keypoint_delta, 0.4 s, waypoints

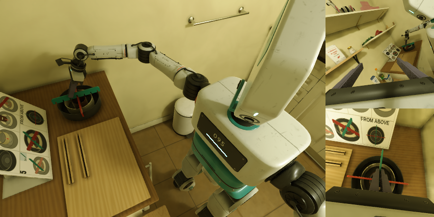R -470 738 693, -43 88 -21, -43 1 90, 6. L 260 400 -61, -94 7 33, 33 42 85, 128. Base. Camera 845, 2 77 64, 100 -3 0

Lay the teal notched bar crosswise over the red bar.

R502522499494500506499500497 L500500500 B500500500
